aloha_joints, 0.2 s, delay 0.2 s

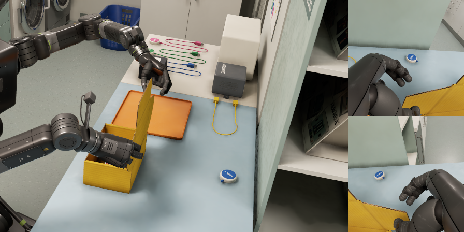R joints 90 31 -59 73 91 -59 45, 649 -61 1080, -10 74 -67, 99 13 0, 30, tips 15 24 124, 23 69 125, 7 70 125, -10 40 66, -21 39 59. L joints 116 76 -94 107 87 -47 76, 552 296 1079, 29 -68 -68, -92 -39 0, 42, tips 15 -18 124, 23 -75 126, 6 -75 125, -10 -41 66, -21 -39 59. Torso joints 222. Base. Camera 1134 -1016 1853, -30 80 -52, 90 42 12
[2.026, 1.325, -1.636, 1.874, 1.511, -0.823, 1.326, 0.44, 0.015, -0.018, 0.124, 0.023, -0.075, 0.126, 0.006, -0.075, 0.125, -0.010, -0.041, 0.066, -0.021, -0.039, 0.059, 1.578, 0.547, -1.027, 1.268, 1.584, -1.029, 0.791, 0.31, 0.015, 0.024, 0.124, 0.023, 0.069, 0.125, 0.007, 0.070, 0.125, -0.010, 0.040, 0.066, -0.021, 0.039, 0.059, 0.222, 0.000, 0.000, 0.000]

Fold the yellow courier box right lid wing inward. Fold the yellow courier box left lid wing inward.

[2.010, 1.280, -1.633, 1.844, 1.515, -0.802, 1.330, 0.44, 0.015, -0.018, 0.124, 0.023, -0.075, 0.126, 0.006, -0.075, 0.125, -0.010, -0.041, 0.065, -0.021, -0.039, 0.059, 1.576, 0.569, -1.019, 1.265, 1.584, -1.036, 0.787, 0.31, 0.015, 0.024, 0.125, 0.023, 0.069, 0.125, 0.007, 0.070, 0.125, -0.010, 0.040, 0.066, -0.021, 0.040, 0.059, 0.222, -0.004, 0.001, 0.015]
